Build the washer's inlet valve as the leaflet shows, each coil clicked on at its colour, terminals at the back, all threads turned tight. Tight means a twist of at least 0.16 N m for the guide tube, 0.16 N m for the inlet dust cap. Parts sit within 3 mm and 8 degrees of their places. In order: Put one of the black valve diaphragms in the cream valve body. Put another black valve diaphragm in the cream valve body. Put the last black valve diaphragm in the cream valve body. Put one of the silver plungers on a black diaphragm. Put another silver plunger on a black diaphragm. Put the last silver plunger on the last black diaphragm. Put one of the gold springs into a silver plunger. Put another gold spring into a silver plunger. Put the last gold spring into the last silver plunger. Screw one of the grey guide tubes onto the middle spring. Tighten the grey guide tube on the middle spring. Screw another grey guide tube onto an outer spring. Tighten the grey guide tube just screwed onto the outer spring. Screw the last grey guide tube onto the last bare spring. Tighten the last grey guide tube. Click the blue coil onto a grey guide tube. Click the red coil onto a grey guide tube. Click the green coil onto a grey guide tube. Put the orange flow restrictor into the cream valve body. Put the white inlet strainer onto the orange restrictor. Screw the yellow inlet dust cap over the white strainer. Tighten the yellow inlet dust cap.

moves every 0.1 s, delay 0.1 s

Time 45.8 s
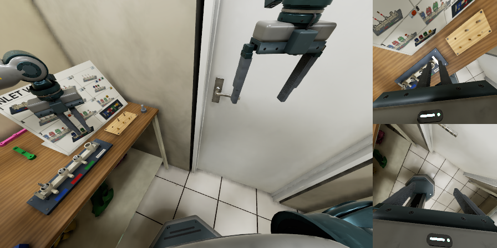C546 R549552328500600500600500506128e621474283 L390601343500600498576501564023e342532269

L523508573
L521512571
L520516566502500501500
L516522552
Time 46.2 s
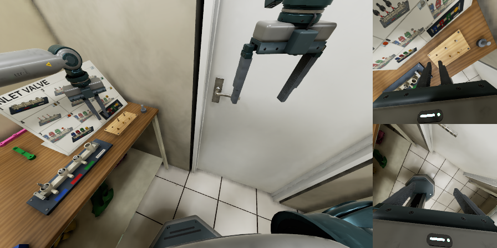C546 R549552327500600500600500506128e621474283 L398605371500600498576501564023e359533296

L511526535
L505524518e513512515
L501520507
hold
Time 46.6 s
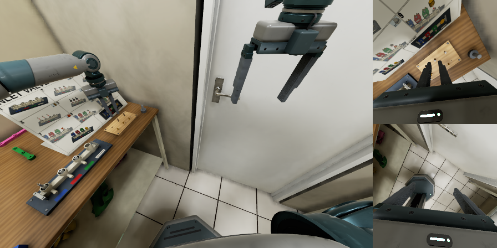C546 R549552327500600500600500506128e621474282 L401613380500600499576501565023e366537303

L499505499
hold
L500500499
hold
hold
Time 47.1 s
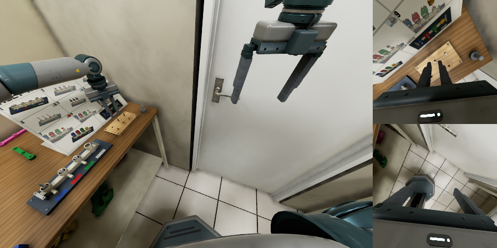C546 R549552327500600500600500506128e621474283 L401615380500600500576500564023e366538303

hold
hold
L499499498
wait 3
L500503499
L501507499
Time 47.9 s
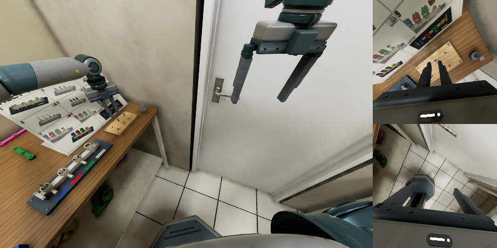C546 R549552327500600500600500506128e621474283 L401615380500600500576500564023e365538303

L501514499
L501518499
L500517499
L500513499
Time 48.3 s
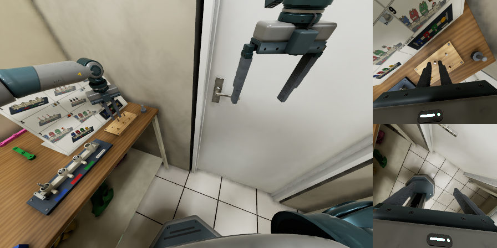C546 R549552327500600500600500506128e621474283 L401620380500600500576500564023e365541303

L500506500
L500502499
L500500499
L500500499500500500484
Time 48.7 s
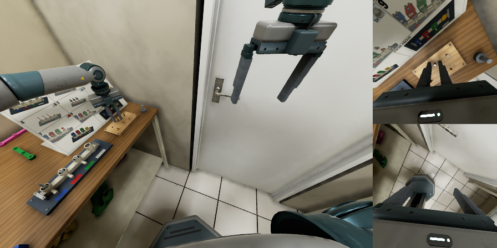C546 R549552327500600500600500506128e621474283 L401622380500600500576500564023e365542304

hold
hold
L500499499500500500497
hold
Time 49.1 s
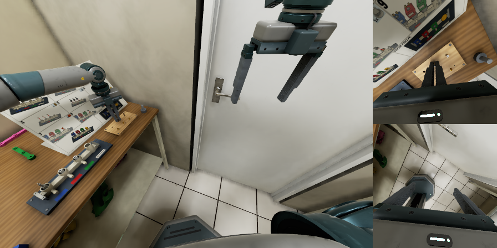C546 R549552327500600500600500506128e621474283 L401623380500600500576500565005e365542304

hold
L500494499500500500506
L500487498
L499476493
L496468484
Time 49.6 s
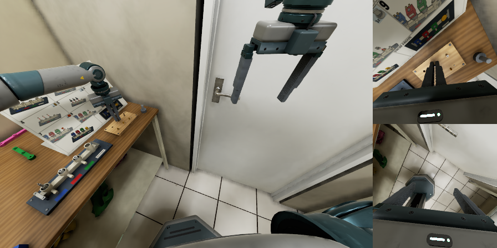C546 R549552327500600500600500506128e621474283 L401620380500600500576501564006e365540303

L491464468
L487465452e471481464
L483470440e464485453
L481476433e463488447
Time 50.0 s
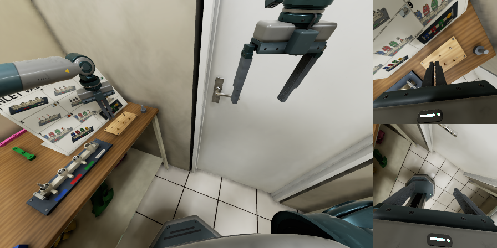C546 R549552327500600500600500506128e621474282 L398609369499600501576500564006e355534291

L480482430e464494444
L481485429e466498442
L481487428e469503441
L481488428e471505438
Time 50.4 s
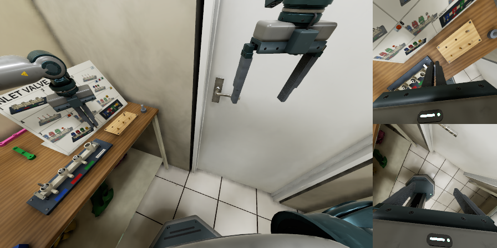C546 R549552328500600500600500506128e621474283 L391602345499600501576500564006e343532271

L480490428
L480492428
L481497430
L482503434
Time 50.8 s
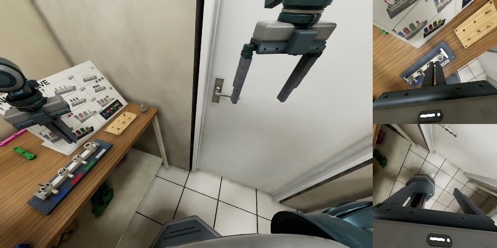C546 R549552328500600500600500506128e621474283 L385599324500600501576500564006e336535254

L486512448
L491518464
L496520482
L499517492
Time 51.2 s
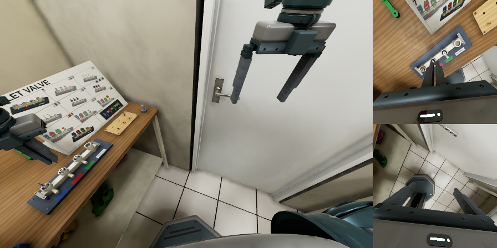C546 R549552328500600500600500506128e621474284 L380603305500600501576500565006e332542235

L500510498500500500500
hold
L501500499
hold
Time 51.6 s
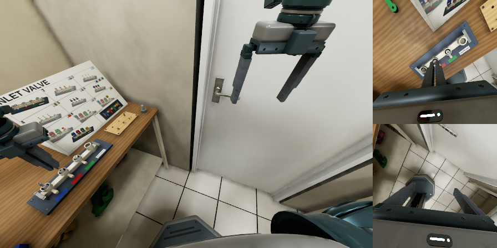C546 R549552328500600500600500506128e621474283 L379607303500600500576500565006e332544233

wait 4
L501499500
hold
hold
hold
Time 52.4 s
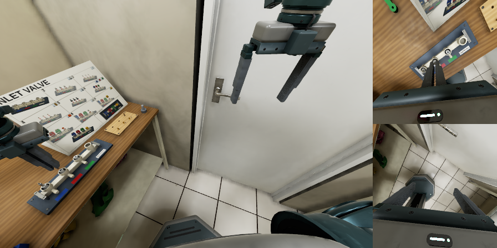C546 R549552328500600500600500506128e621474283 L379607304500600500576500565006e332544233

L501502499
L501505498
L501508498
L501510498
L501510499
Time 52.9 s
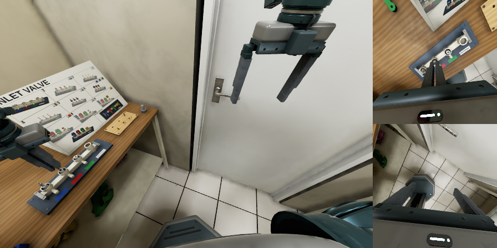C546 R549552328500600500600500506128e621474283 L379609303500600500576500565006e332545233

L501508499
L501505500
hold
hold
